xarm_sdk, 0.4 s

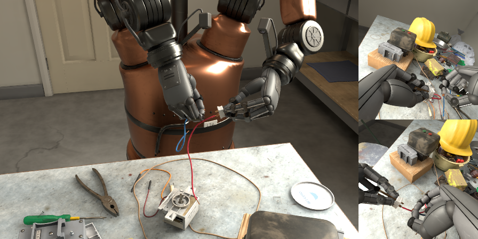R 509 -52 171, -18 54 -82, 92 -20 -34, 0, tips 15 32 90, 16 43 91, 5 37 54, -8 36 48. L 518 -1 179, -5 -91 -40, -97 -6 24, 0, tips 13 -34 105, 21 -44 106, 5 -43 105, -8 -36 48. Camera 1094 -199 519, -85 15 -51, 18 98 0
right.set_servo_cartesian([509.2, -51.6, 170.8, -157.7, -27.2, 66.9])
right.set_gripper_position(0)
right.move_thumb(15.1, 32.0, 89.8)
right.move_index(16.1, 43.2, 91.4)
right.move_middle(5.4, 37.3, 54.4)
right.move_ring(-8.4, 35.6, 48.2)
left.set_servo_cartesian([517.7, -0.9, 179.4, 149.3, -61.9, -59.0])
left.set_gripper_position(0)
left.move_thumb(13.0, -34.0, 104.5)
left.move_index(20.7, -43.6, 105.7)
left.move_middle(5.1, -42.8, 105.0)
left.move_ring(-8.4, -35.8, 47.6)

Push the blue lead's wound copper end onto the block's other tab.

right.set_servo_cartesian([514.1, -38.1, 168.1, -158.1, -27.7, 66.9])
right.set_gripper_position(5)
right.move_thumb(15.5, 35.1, 88.6)
right.move_index(16.9, 39.9, 89.3)
right.move_middle(5.4, 37.3, 54.7)
right.move_ring(-8.3, 35.6, 48.6)
left.set_servo_cartesian([517.8, -0.8, 179.4, 149.3, -61.9, -59.0])
left.move_thumb(13.8, -40.9, 102.3)
left.move_index(19.3, -40.6, 104.7)
left.move_middle(4.6, -39.3, 103.4)
left.move_ring(-8.3, -35.8, 47.7)
